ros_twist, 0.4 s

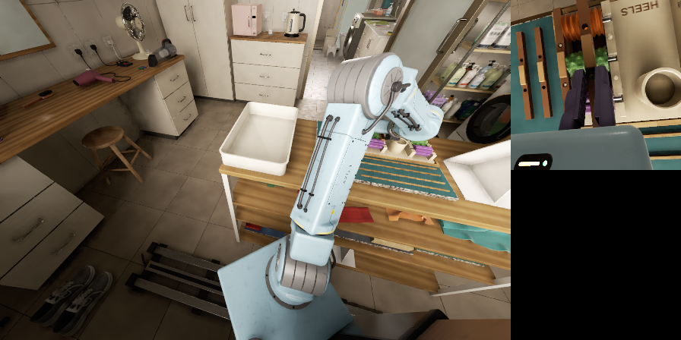R 308 -550 93, 59 -49 -64, -64 -77 0, 10. Base. Camera 11 151 493, 60 -28 -75, -43 -91 0

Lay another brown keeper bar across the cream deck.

twist: {linear: {x: -0.036, y: -0.040, z: -0.033}, angular: {x: 0.00, y: 0.00, z: 0.00}}
gripper: {position: 0.000}
cmd_vel: {linear: {x: 0.000, y: 0.000}, angular: {z: 0.000}}
